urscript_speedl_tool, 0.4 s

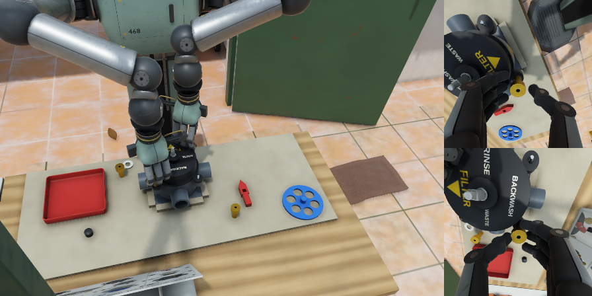R -149 776 621, -1 100 1, 47 1 -88, 21, tips 0 -18 143, 23 12 144, 0 21 147, -23 13 144. L -62 774 766, 0 100 1, 32 -1 95, 36, tips 0 28 145, 23 -24 146, 0 -26 147, -23 -23 147. Base. Camera 930, 3 73 68, 100 -4 0

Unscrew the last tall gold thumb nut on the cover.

speedl(in_tool([-0.002, -0.002, 0.001, -0.02, -0.01, -2.19]), a=5) # right
rq_move(242) # right
set_thumb([0.000, -0.011, 0.007]) # right
set_index([0.000, -0.002, 0.000]) # right
set_middle([0.000, 0.002, 0.001]) # right
set_ring([0.000, 0.001, 0.002]) # right
speedl(in_tool([0.000, -0.001, 0.000, 0.00, -0.02, 2.21]), a=5) # left
rq_move(179) # left
set_thumb([0.000, 0.000, 0.000]) # left
set_index([0.000, 0.000, 0.000]) # left
set_middle([0.000, 0.000, 0.000]) # left
set_ring([0.000, 0.000, 0.000]) # left
set_base([0.000, 0.000, 0.000])
